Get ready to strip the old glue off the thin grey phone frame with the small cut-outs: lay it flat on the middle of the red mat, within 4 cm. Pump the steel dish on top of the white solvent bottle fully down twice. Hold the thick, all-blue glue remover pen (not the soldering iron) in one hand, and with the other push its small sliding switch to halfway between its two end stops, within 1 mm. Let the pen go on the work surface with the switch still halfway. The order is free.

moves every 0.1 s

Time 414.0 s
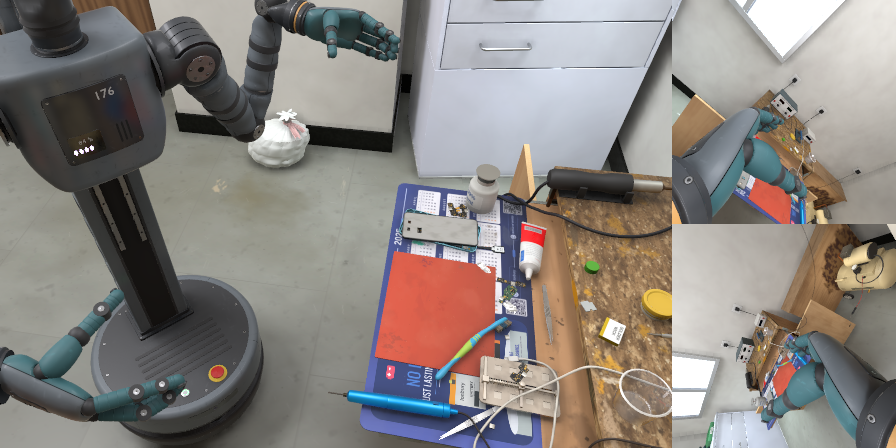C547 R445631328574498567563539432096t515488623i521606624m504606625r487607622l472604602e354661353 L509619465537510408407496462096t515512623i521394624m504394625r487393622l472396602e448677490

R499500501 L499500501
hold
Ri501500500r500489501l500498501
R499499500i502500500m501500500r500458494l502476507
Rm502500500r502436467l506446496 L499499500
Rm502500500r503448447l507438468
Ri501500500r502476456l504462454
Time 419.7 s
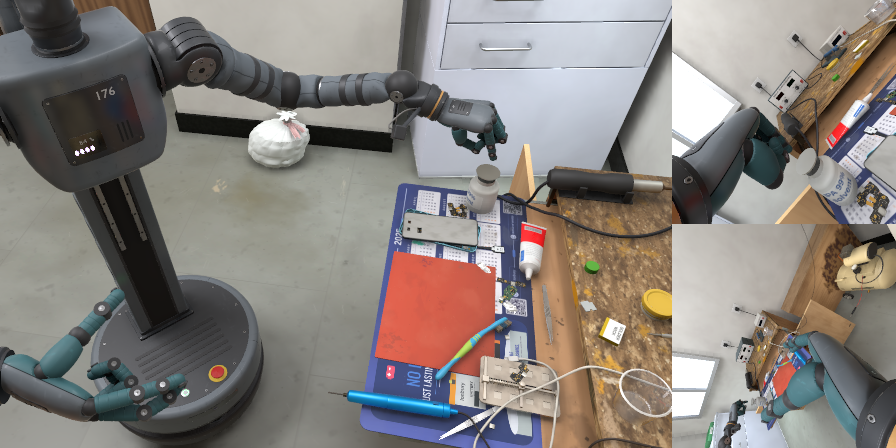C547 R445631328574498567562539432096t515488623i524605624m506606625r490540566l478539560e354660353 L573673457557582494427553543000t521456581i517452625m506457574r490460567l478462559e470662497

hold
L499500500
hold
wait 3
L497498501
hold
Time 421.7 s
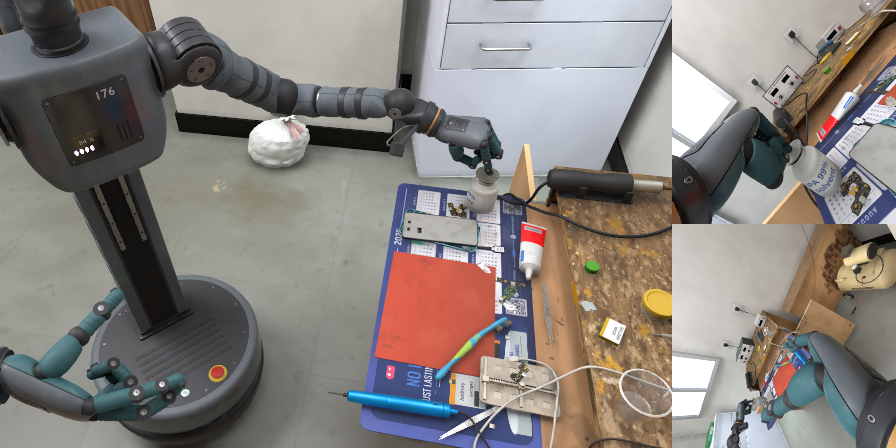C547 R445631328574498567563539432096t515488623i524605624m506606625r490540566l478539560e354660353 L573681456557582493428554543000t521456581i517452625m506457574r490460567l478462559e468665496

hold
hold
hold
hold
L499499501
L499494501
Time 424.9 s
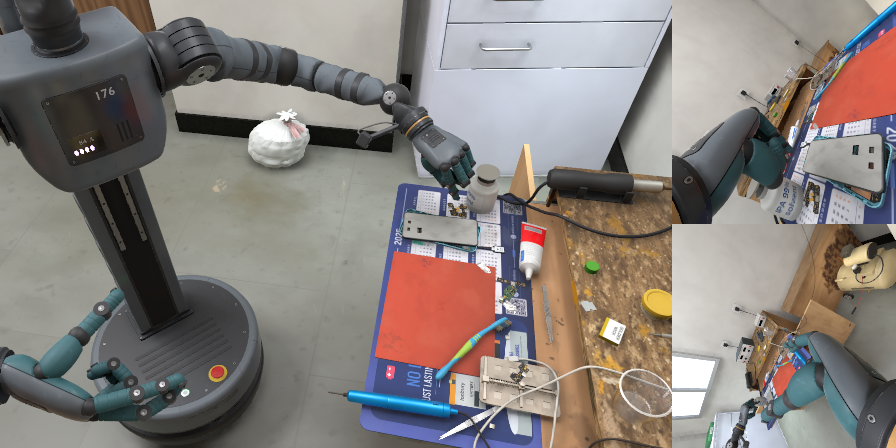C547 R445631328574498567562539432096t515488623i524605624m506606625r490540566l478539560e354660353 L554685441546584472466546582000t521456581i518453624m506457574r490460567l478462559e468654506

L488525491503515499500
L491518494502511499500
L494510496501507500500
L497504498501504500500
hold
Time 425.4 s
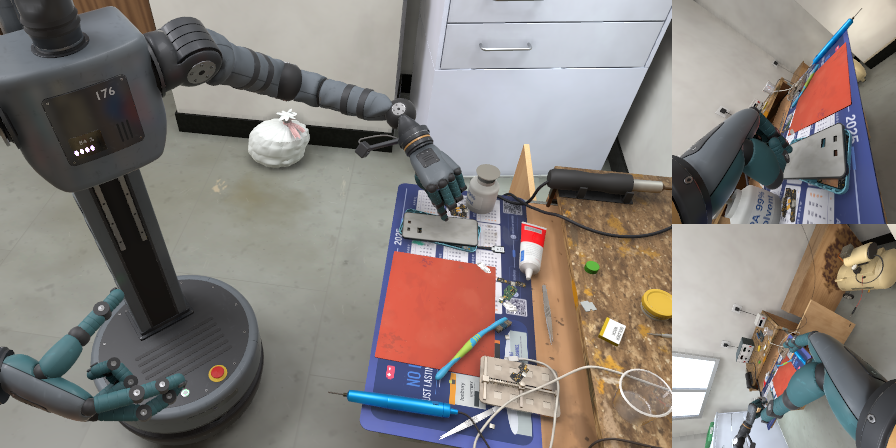C547 R445631328574498567562539432096t515488623i524605624m506606625r490540566l478539560e354660353 L551694438541585467482543588000t521456581i518453624m506457574r490460567l478462559e469659501

hold
L498505501
L497511500
L497512500
L497510500
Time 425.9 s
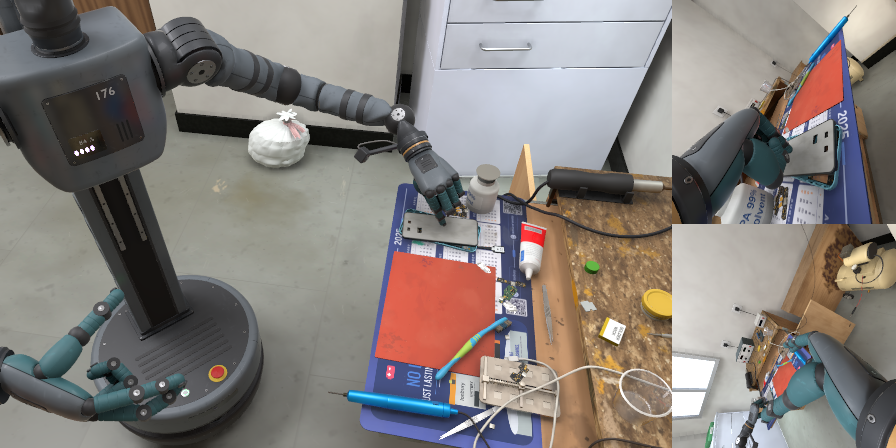C547 R445631328574498567562539432096t515488623i524605624m506606625r490540566l478539560e354660353 L550698438541585467482543588000t521456581i518453624m506457574r490460567l478462559e469661500

L497508500
L495505501
L489501502
L483501504
L480501504
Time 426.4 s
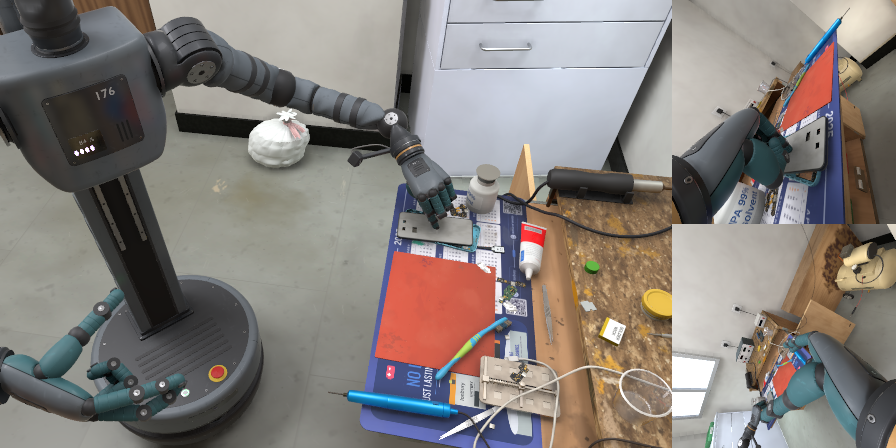C547 R445631328574498567563539432096t515488623i524605624m506606625r490540566l478539560e354660353 L546700438541585467482543588000t521456581i517452625m506457574r490460567l478462559e465662501

L479501504
L479501503
L479501503
L483501503
L487499503
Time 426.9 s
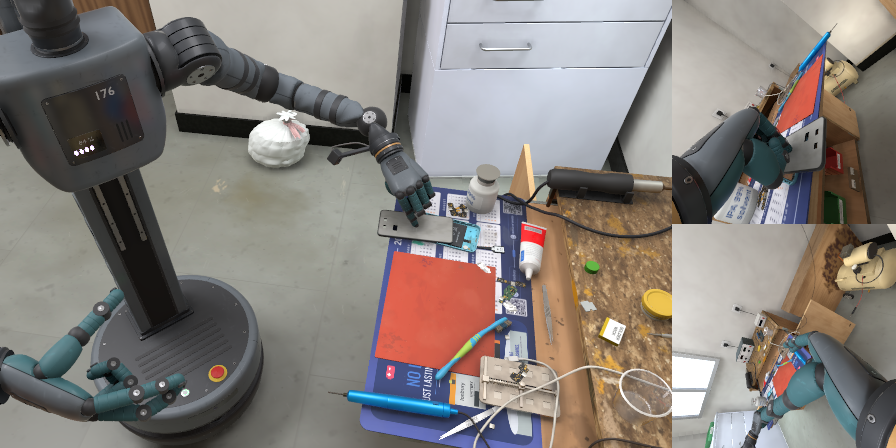C547 R445631328574498567563539432096t515488623i524605624m506606625r490540566l478539560e354660353 L536700440542585467482543588000t521456581i517452625m506457574r490460567l478462559e456663506

L491494502
L494488501501501501500e503489509
L495488500505505504500
L493492500508508507500
L491496501510510509500
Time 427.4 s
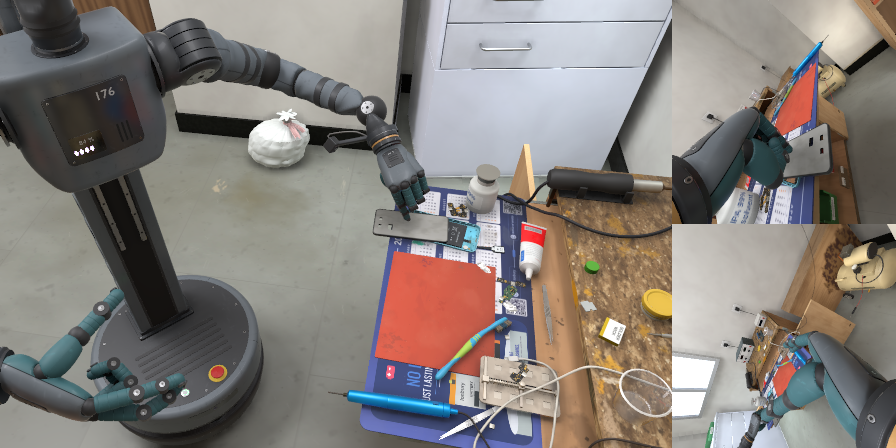C547 R445631328574498567563539432096t515488623i524605624m506606625r490540566l478539560e354661353 L532697440534589470486536592000t521456581i518453624m506457574r490460567l478462559e459656511

L489497501511510509500
L489496501511510509500
L489496500511511510500
L489498500511511510500
L489498500510511509500
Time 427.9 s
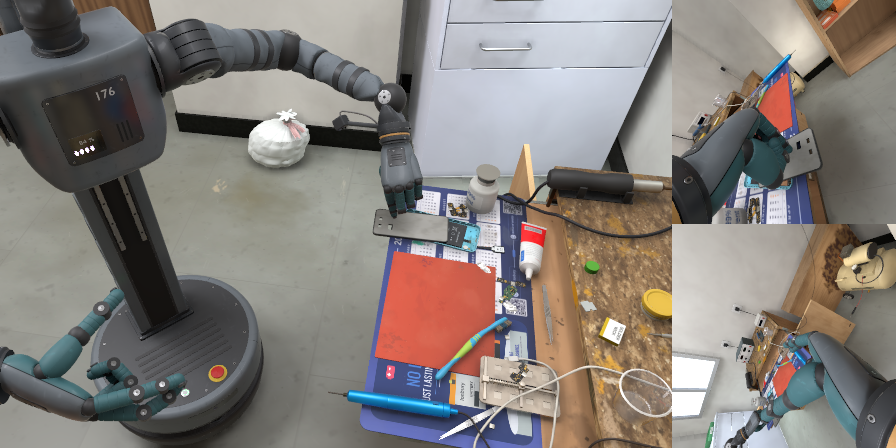C547 R445631328574498567562539432096t515488623i524605624m506606625r490540566l478539560e354661353 L526696441512598485501515599000t521456581i518453624m506457574r490460567l478462559e471645510

L489497501510510509500
L490497500509508508500
L492499500506506505500
L495499500504504503500
hold
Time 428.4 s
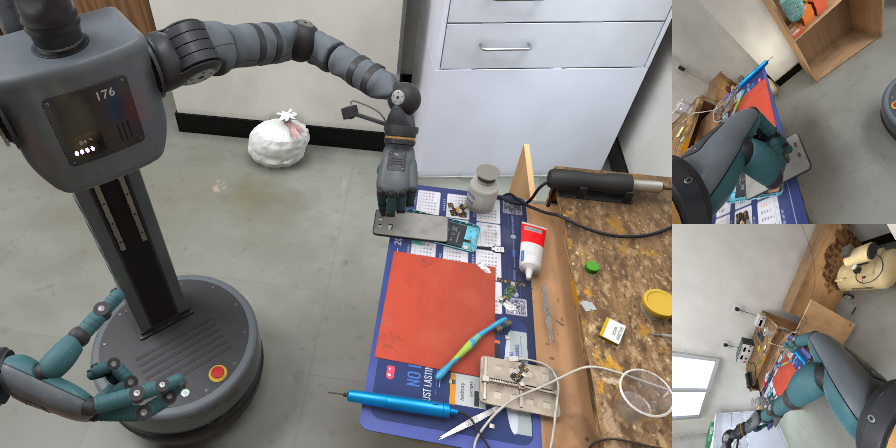C547 R445631328574498567562539432096t515488623i524605624m506606625r490540566l478539560e354661353 L521695441498600499514502599000t521456581i518453624m506457574r490460567l478462559e479638507

hold
L498499501500500500500
hold
Li500499500
Lt500500508i499490503m500500505
Lt498508528i499477505m499499521
Lt496531542i502454503m499478542
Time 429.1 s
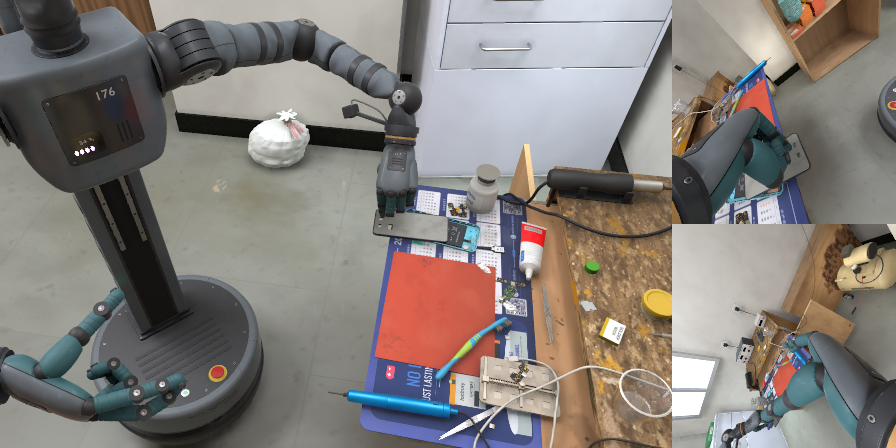C547 R445631328574498567562539432096t515488623i524605624m506606625r490540566l478539560e354661353 L521695441498600499514501599000t521456590i517444627m506457581r490460567l478462559e479638507

Lt495549534i506453498m500445544l501499500
Lt496548516i505469497m501446529
Lt498528502i505481496m501460510
L499499500t499512498m501482500
Lt500504499
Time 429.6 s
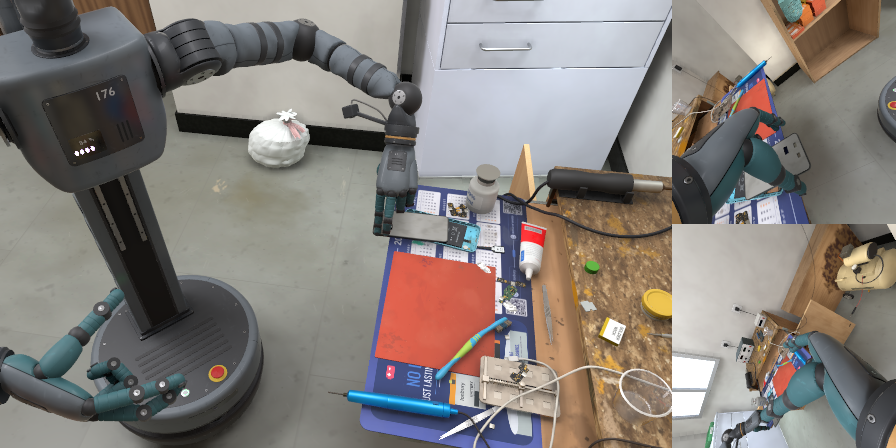C547 R445631328574498567562539432096t515488623i524605624m506606625r490540566l478539560e354661353 L521695441498600499514501599096t515510624i523397625m506398626r490460567l479461559e479638507

Lm500496499
hold
Lt500497501i500501500m500501500
L500502500t500499500m500501500e503495499
L500507500t500488503i500506502m500507501r500500498l500500499
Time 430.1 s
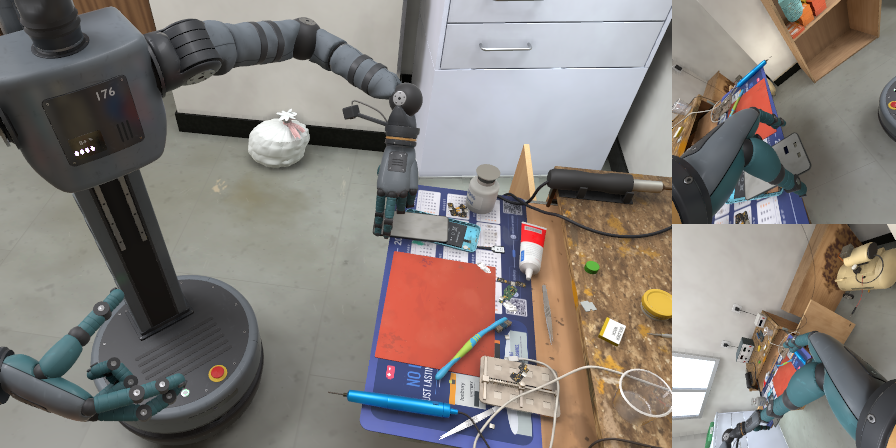C547 R445631328574498567562539432096t515488623i524605624m506606625r490540566l478539560e354661353 L521696441498600499514501599096t515510624i523400626m506395625r490460566l479461559e479637507

L500511500t500498500i500498499m500502500r500500499l500501500
L501511499t500489502i500501500m500505500r500500499l500500499
L501510500t500504499i500496499m500499500r500500501l500500501
L500508500
L499505501t500506499m500499500
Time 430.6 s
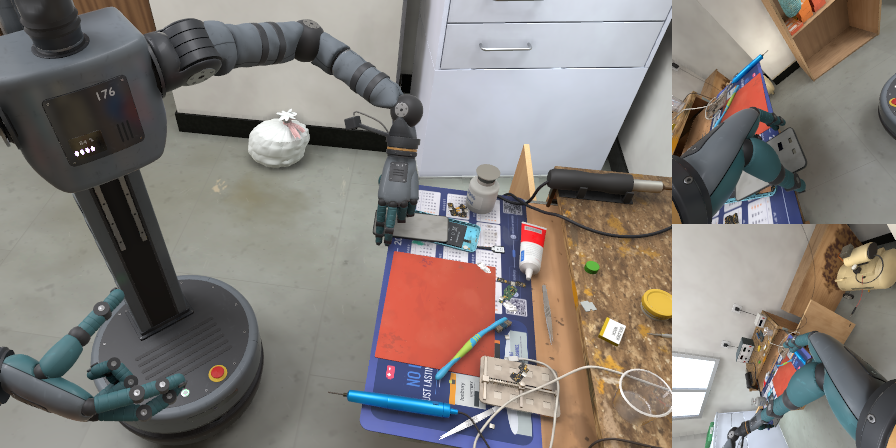C547 R445631328574498567562539432096t515488623i524605624m506606625r490540566l478539560e354661353 L522702441498600499514501599094t515507625i524398625m506398626r490460566l478461560e481637505

hold
hold
Ri500498501 Li500499500m500499500
Rt500506501i500491501m500494500 Lt500495500i500503500m500504500
Rt500511501i500486501m500488500 Li500503500
Rt500511501i500488500m500488500 Lt500496500
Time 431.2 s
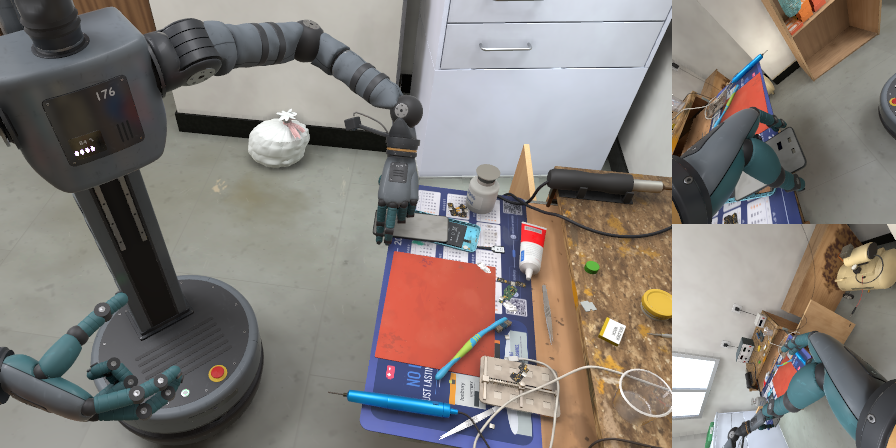C547 R445631328574498567562539432085t515496624i524594626m506598625r490540566l478539560e354661353 L522702441498600499514501599086t515504625i523404627m506402626r490460566l478461560e481638505

Rt500513500i500490499m500488500 Lt500496500m500504500
Rt500513500i500489500m500488500 Lt500495500m500504500
Rt500513500i500488500m500488500 Li501494498m500504500
Rt500513500i500488500m500488500 Lt500496500i501491498m500504500
Rt500510500i500495500m500489500 Lt500496500m500504500
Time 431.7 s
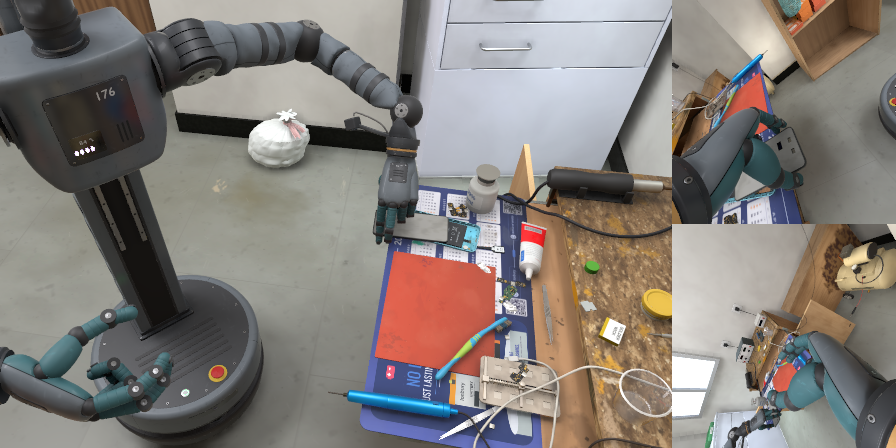C547 R445631328574498567562539432048t515515624i524577625m506580625r490540566l478539560e354661353 L522702441498600499514501599079t515498625i524401626m506407626r490460566l478461560e481638505

Rt500503500i500496500m500495500 Lt500496500m500505500
Rt500502500m500496500 Lt500496500m500505500
Rm500499500 Lt500496500m500500499
Rt500508499i500496500m500495499r500501498l501501499 Lt500495500i500501500m500502499r500500499l501500499
Rt500501500i500499500m500499500r500501500l501500500 Lt500487500i499505501m500506499r500500497l501500497
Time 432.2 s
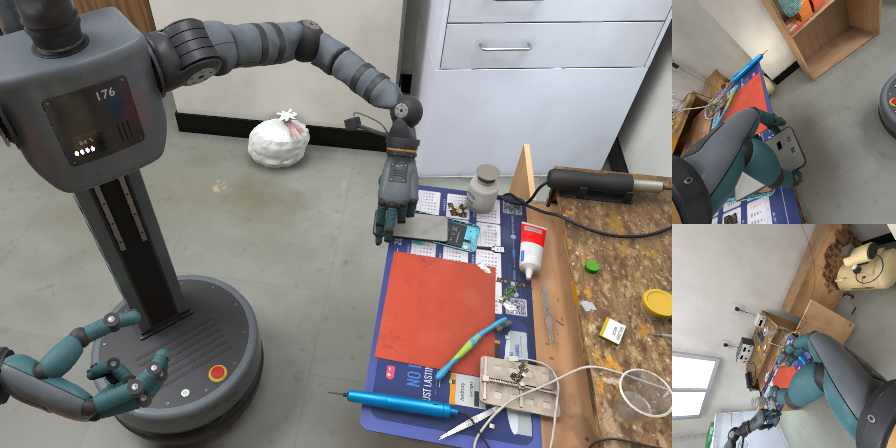C547 R445631328574498567562539432037t515521624i524573625m506573625r490540565l479539559e354661353 L522702441498600499514501599074t516494624i524400626m506409625r490460566l479461559e481638505

Rt500508499i500496499m500496499r500500499l501500499 Lt500480499i499509502m500512499
Rt500498500i500502500m500502500r500500501l500500501 Lt500480499r500500497l501500497e499504499
Lt500480498i500503500m500515498r500500497l501500497e496513498
Lm500515499r500500497e493519497
Lr500500497l500500498e493521495
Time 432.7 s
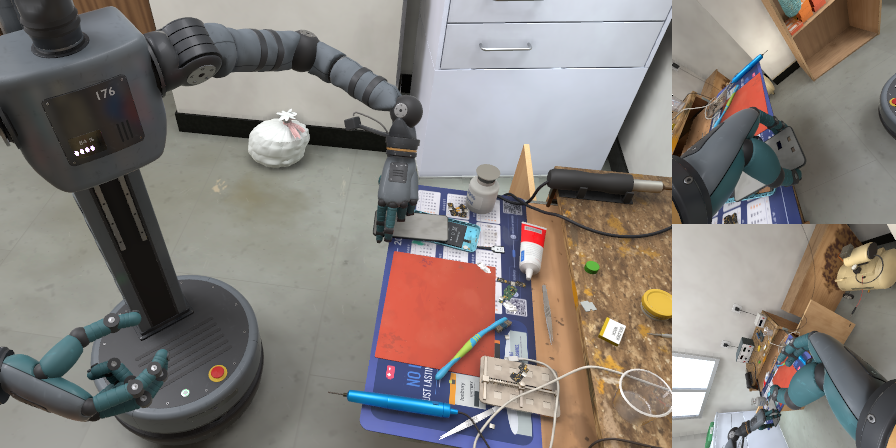C547 R445631328574498567562539432039t515520624i524574625m506574625r490540566l479539560e354661353 L522702441498600499514501599069t516492625i523407628m506410625r490460561l479461555e479643504

Lm500514499r500500497l500500498e494521493
Le493522492
R501502501499501501500 L498496500r500499497l500499498e496515493
R504504503498501502500 L498492499
R511510505496503504500 L500487494
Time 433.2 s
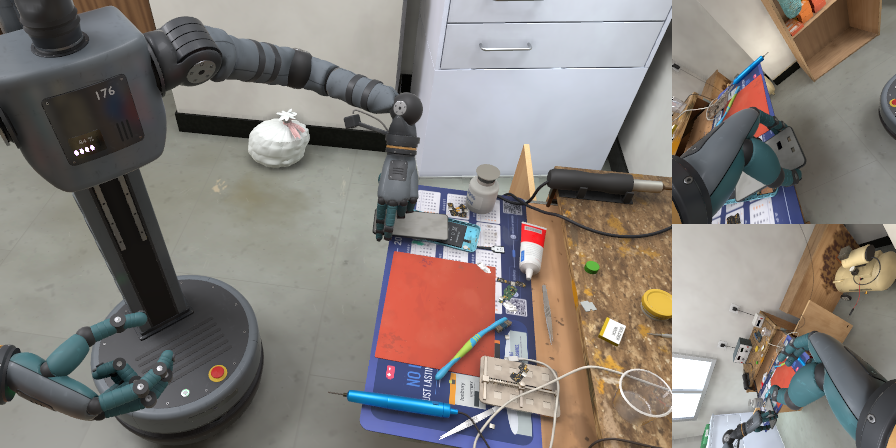C547 R447633329575501566561539431039t515520624i524574625m506574625r490540566l479539560e354660353 L522700441498600499514501599069t516492625i523408628m506410625r491459557l479460552e476651502

R519516507493505506500 L501483487
R525521510491507509500 L502486474r499499499l500499499
R528525511490508511500 L504493461
R530526511490508511500 L505497454
R530526512489508511500e522504503 L505498452r500498499l500499500
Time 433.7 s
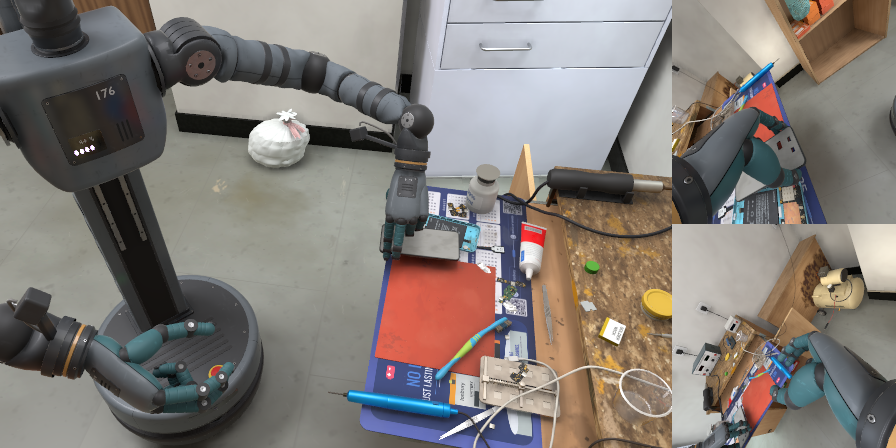C547 R462647334580527553544535417039t515520624i524574625m506574625r490540566l479539560e359661353 L524696422498600500514500599069t516492625i523408628m506410625r490458556l478459551e485648493

R530526512489508511500e526505505 L505499451499499500500
R531525512489508511500e529504506 L505499451
R531526512489508511500 L504499452
R531526512489508511500 L504499453
R531526512489508511500e532496507 L503504464
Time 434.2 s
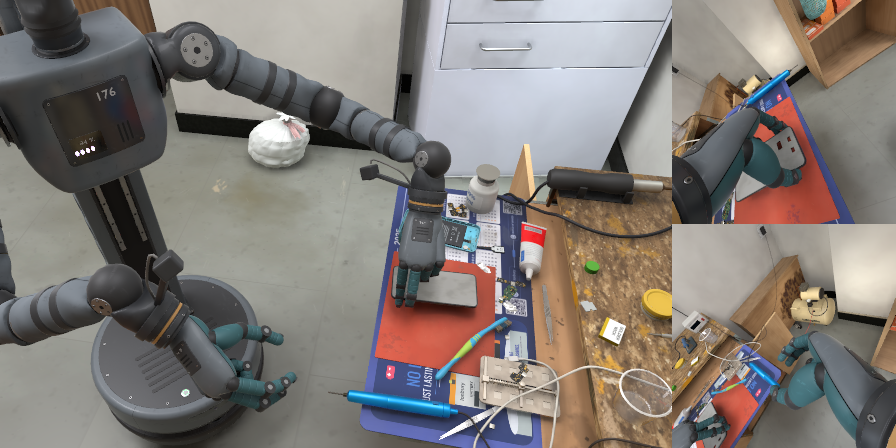C547 R480662340578552533524523406039t515520624i524574625m506574625r490540566l479539560e375663357 L528696396497600499514501599069t516492625i523408628m506410625r490457556l478458551e491653470

R531526513489508511500e531487502 L501512479
R530525513489508510500e531479497 L499514492
R529524512490508510500e532468492 L498509498
R527525510491507510500e537462495 L498506500500500499500
R526526508490507510500e542466507
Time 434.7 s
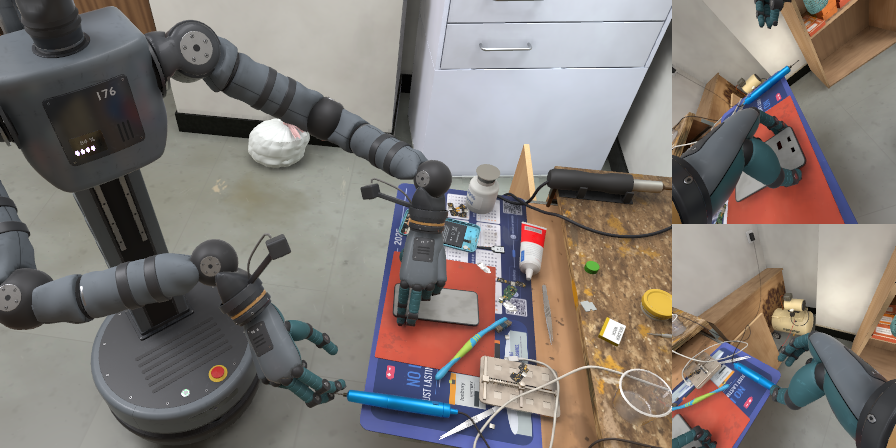C547 R497678345569572510508507401039t515520624i524574625m506574625r490540566l479539560e393650356 L528701392498600499514501599069t516492625i523408628m506410625r490457556l478458551e491655464

R524528507491507509500e542477520
R520530504494504506500e534487524 L499499501
R514528501e524494521
R508521499e515497515
R503512500
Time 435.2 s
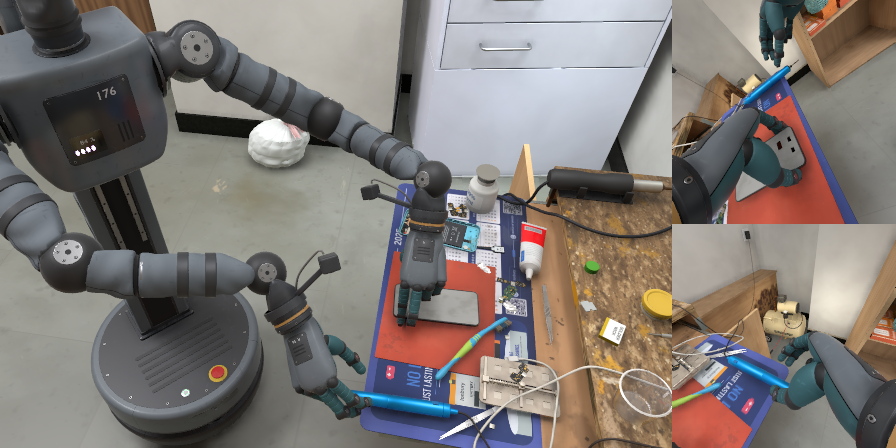C547 R506692346564577501502500400039t515520624i524574625m506574625r490540566l479539560e408643365 L529702392498600499514501599069t516492625i523408628m506410625r490457556l478458551e491655464

R500505500
R498501501500501500500
R498500501
hold
hold
Lt499480498i501500500
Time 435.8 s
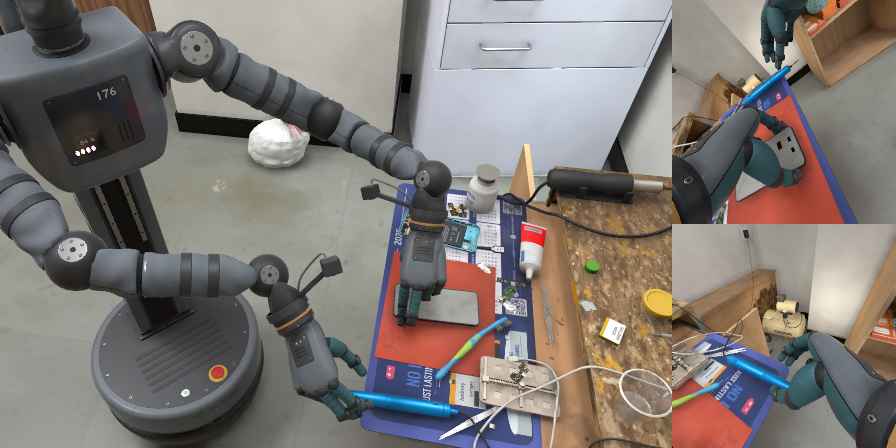C547 R507693346564577501502500400039t515520624i524574625m506574625r490540566l479539560e409643367 L529701392498600499514501599069t516492625i523408628m506410625r490457556l478458551e491655464

hold
R497498501
hold
R497498501
hold
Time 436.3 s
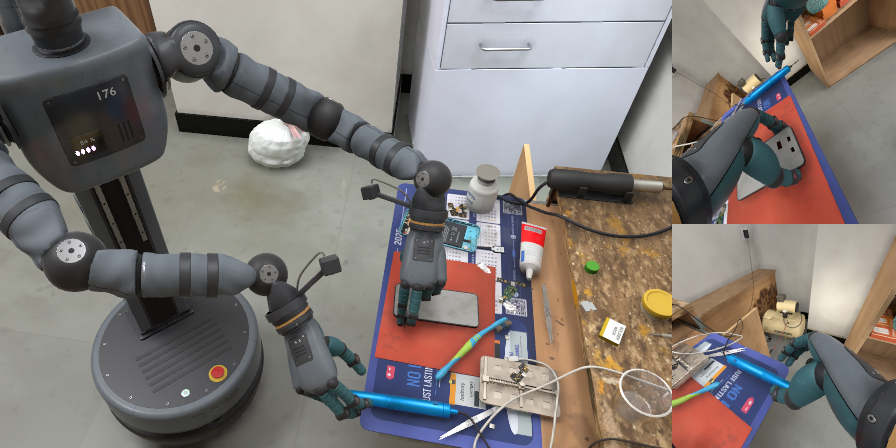C547 R506692346564577501502500400039t515520624i524574625m506574625r490540566l479539560e408643366 L529701392498600499514501599069t515492625i524407628m506409626r490457556l478458551e491655464

R498499500
Lt500482499i500501500m500513499
Lt500492500m500506500
Lt500501500i500499500m500499500
hold
Lt500501500i500497500m500498500
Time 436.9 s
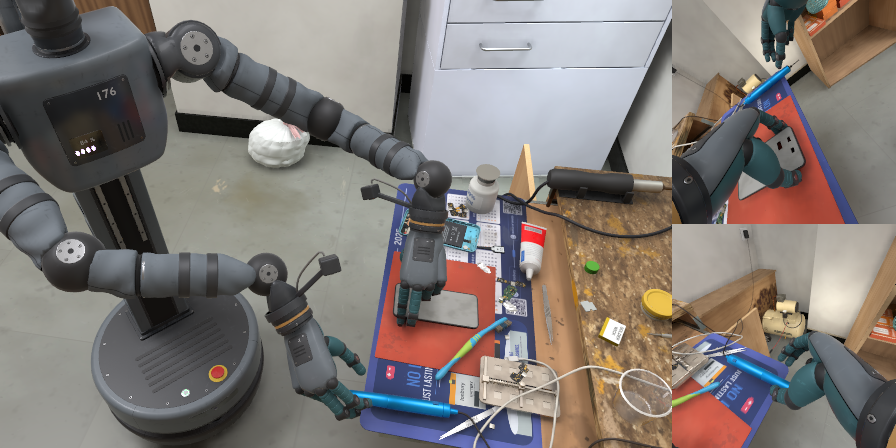C547 R506692346564577501502500400039t515520624i524574625m506574625r490540566l479539560e408643366 L529701392498600499514501599072t515494625i523407628m506408626r490457556l478458551e491655464

Lt500501500m500498500
Lt500503500m500496500
Lt500511500i500493498m500493500r500502504l501502503
Li500490498m500495500r500501503l500501503
Li500490497r500502507l501502505
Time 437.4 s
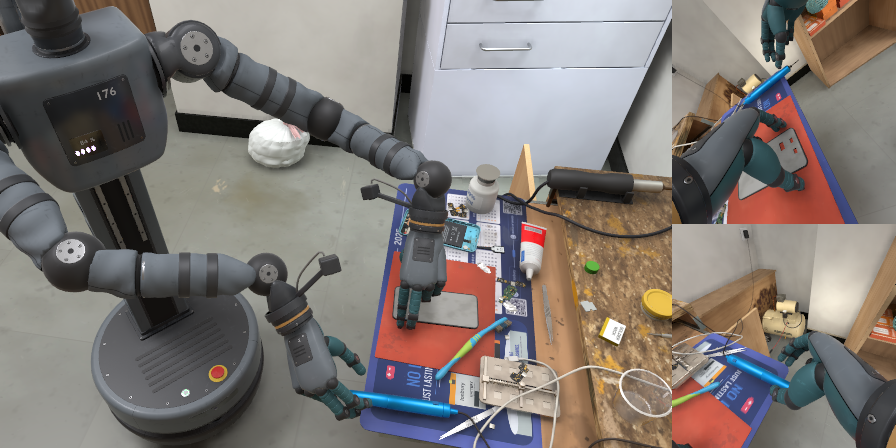C547 R506692346564577501502500400039t515520624i524574625m506574625r490540566l479539560e408643366 L529701392498600499514501599089t515504625i523400626m506401626r490458559l478459554e491655464

Li500493498r500501504l500501503
R498503500 L498494500i500496499r500500504
R498507500 L498488500r500500502l500500502
R498511500e504499505 L498483498498498500500r500500502
R497513500 L496481496496495501500i500501501r500500502
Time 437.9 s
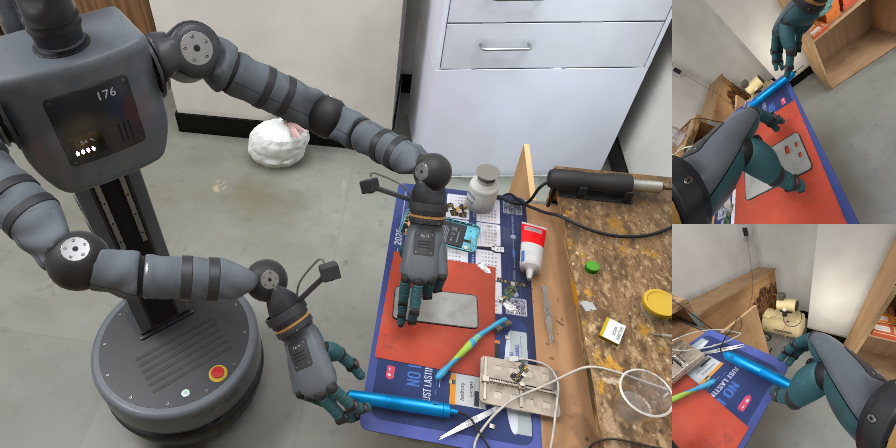C547 R506696346564577501502500400039t515520624i524574625m506574625r490540566l479539560e409643367 L528696391498600497511503599093t515506625i523395624m506401626r490459564l478460558e491654465

R498511499 L495484494493491502500i500502501r500500502l500500502
R498509501 L495490493490488502500i500503501r500501501
R498507501 L494494492488487502500i500503501r500501501
R497506500 L494495491488487502500i500504501l501501501
R498503500 L494495491488487502500i500503500
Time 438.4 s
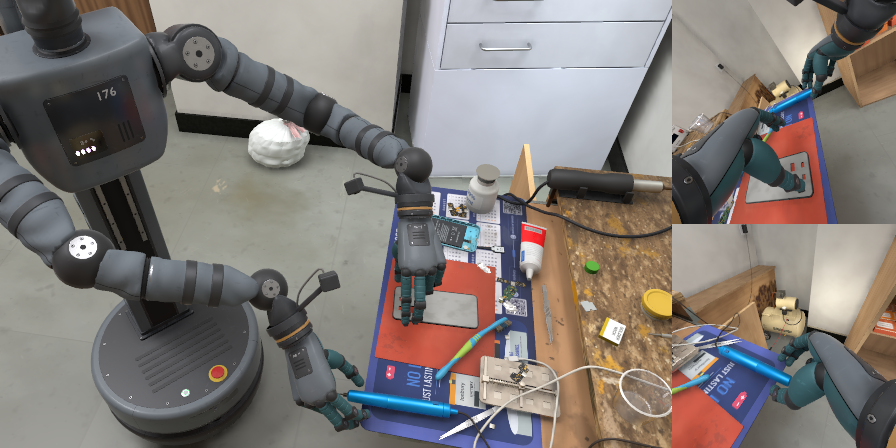C547 R506701346564577501502500400039t515520624i524574625m506574625r490540566l479539560e410645369 L526691386497597477488523597090t515505625i523400626m506401626r490460566l479461560e488658472

L493495490488486502500
R498499501 L493495490488486503500
L493496490488487503500
L493496490489487502500
L492496490489487502500
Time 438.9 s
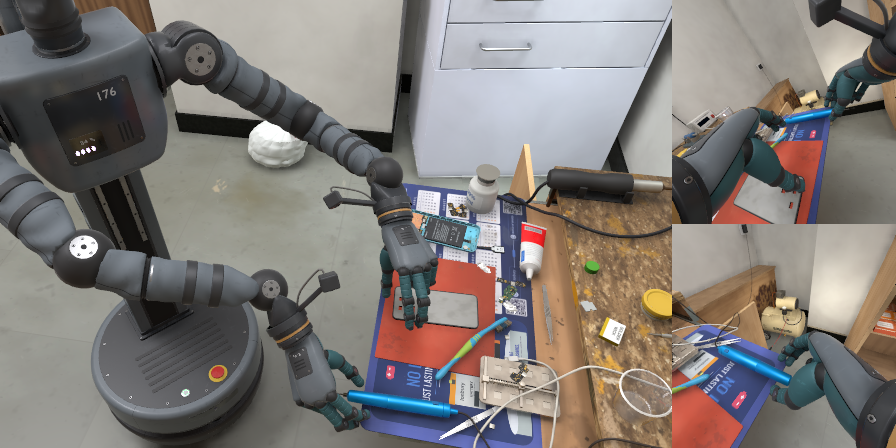C547 R506701346564577501502500400039t515520624i524574625m506574625r490540566l479539560e410645369 L523689380501590456463542583090t515505625i523401625m506401626r490460566l479461560e480665476

L493496491489487502500
L493496492490488502500
L495497493492491501500
L497498496495495501500
L497499498498498501500
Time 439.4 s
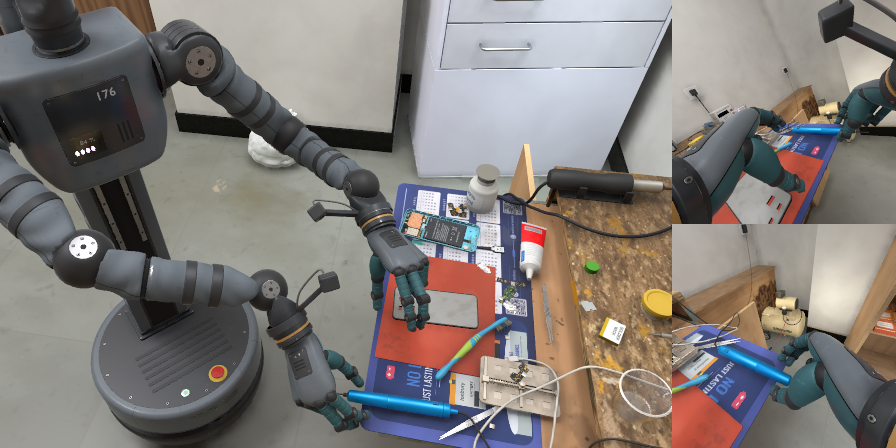C547 R506701346564577501502500400039t515520624i524574625m506574625r490540566l479539560e410645369 L521687376507582444449551569090t515505625i523401625m506401626r490460566l479461560e471673475

L498498500499499500500
hold
L499499500
hold
Lt509495501i501496499m500498500
Lt537474499i502482493m500487499r500503508l500500502
Lt557445485i502470484m499472495r497485541l499498520
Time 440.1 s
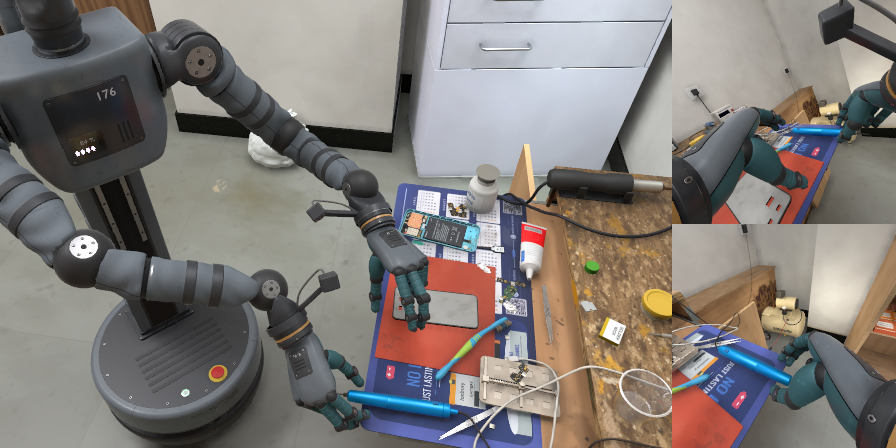C547 R506701346564577501502500400039t515520624i524574625m506574625r490540566l479539560e410645369 L521687375507582443448552568088t527499626i524395624m506397626r490461568l479461560e471674474

Lt548423465i502464476m499460486r492437553l491470542
Lt510417453m498465483r493403527l481429532
Lt485440463i501488489m499479486r495410491l483423508
Lt484471481i501495495m499491492l487449487
Lt489493497i498504504m500500499r500486489
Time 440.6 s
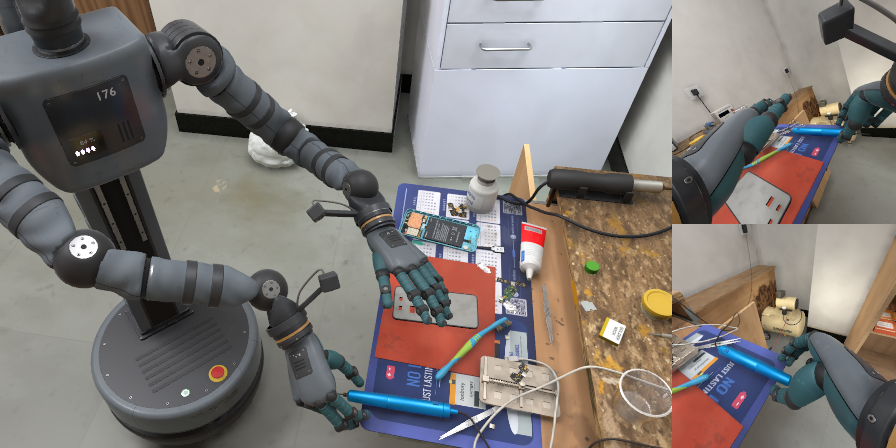C547 R506701346564577501502500400039t515520624i524574625m506574625r490540566l479539560e410645369 L521687375507582443448552568029t562400576i527359600m505353608r483360602l461385594e471674474

Lt495508507i492528521m499525514r500510508l499500499
Lt491522512i490561529m499578511r503554520l503524512
Lt482536510i494581519m501594479r506592496l513565504
Lt470544500i498566505m503572454r507585457l517573474
Lt473536494m503530456l512551458
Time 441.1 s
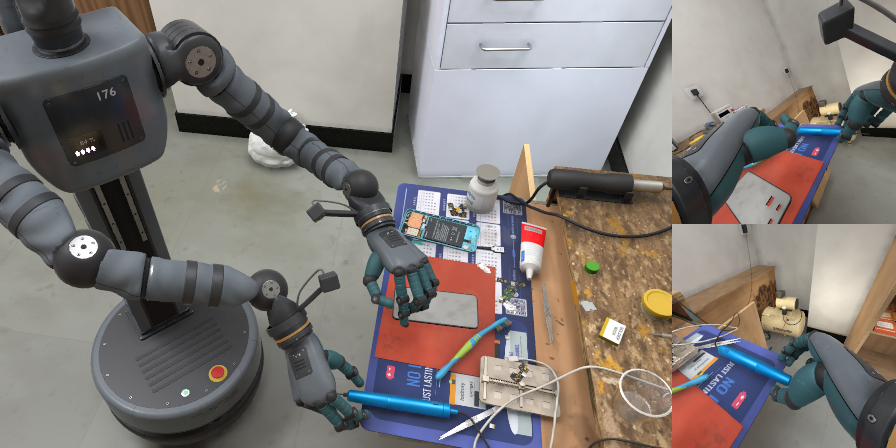C547 R506701346564577501502500400039t515520624i524574625m506574625r490540566l479539560e410645369 L521687375507582443448552568000t541432587i517438628m505449595r488449600l470446595e471674474

Lt482521494i501512497l507516465
Lt491510497i500504499
Rt500501500i500499500 Lt496502498i499500500r500500495l501499496
Rt500504500i500495500m500496500 L501500497t497502498i500502500
L504500491
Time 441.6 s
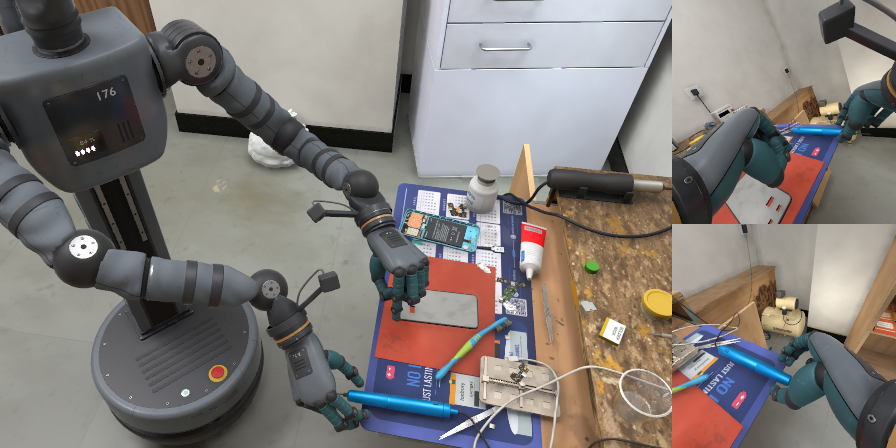C547 R506701346564577501502500400037t515521624i524573625m506574625r490540566l479539560e410645369 L522687375507582443448552568000t522455581i517450625m507456574r490460567l477461560e471674474

Rt500504500i500495500m500496500 L509502482t499501499
Rt500503500i500495500m500496500 L515503473
Rt500503500i500495500m500496500 L520504467
Ri500495500m500496500 L521504465
Rt500503500i500495500m500496500 L518503468
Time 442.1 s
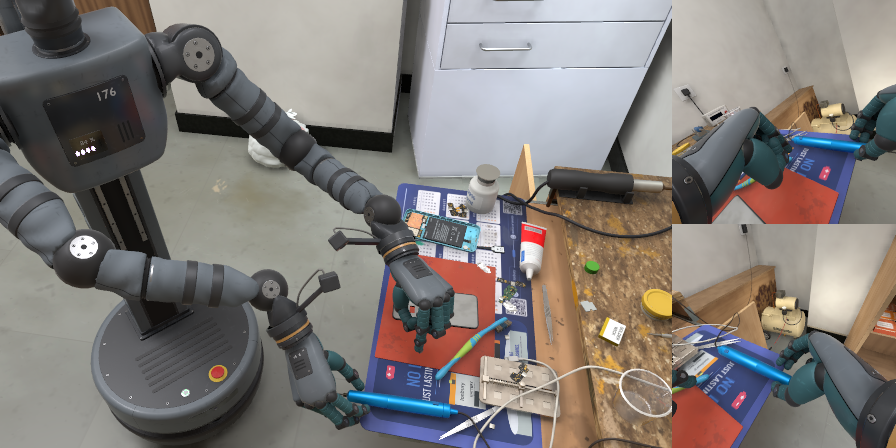C547 R506701346564577501501500400025t515526624i524565625m506567625r490540566l479539560e410645369 L531690360507582443448551568000t521456580i517452624m507456574r490460567l478461560e478670458

Rt500503500i500495500m500496500 L515503474
Rt500503500i500495500m500496500 L512504479
Rt500503500i500495500m500496500 L511503481
Rt500504500i500495500m500496500 L509503485
Rt500499500m500496500 L506503488
